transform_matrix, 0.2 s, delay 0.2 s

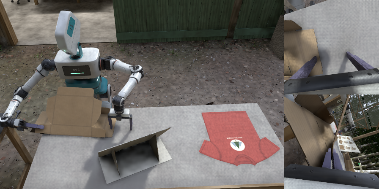R 531 -205 841, 9 98 -18, 50 12 86, 6. L 534 338 814, 0 -1 -100, 11 99 -1, 128. Base. Camera 1574 484 2045, -75 1 -66, 3 100 -2
right matrix: -0.863 0.498 0.089 0.531 0.167 0.115 0.979 -0.205 0.477 0.860 -0.183 0.841; gripper: 0.006
left matrix: -0.993 0.114 0.001 0.534 0.114 0.993 -0.013 0.338 -0.003 -0.013 -1.000 0.814; gripper: 0.128
base: 0.000 0.000 0.000

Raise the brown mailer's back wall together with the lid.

right matrix: -0.912 0.391 0.119 0.530 0.183 0.132 0.974 -0.203 0.366 0.911 -0.192 0.839; gripper: 0.005
left matrix: -0.994 0.112 -0.001 0.533 0.112 0.994 -0.001 0.338 0.000 -0.001 -1.000 0.811
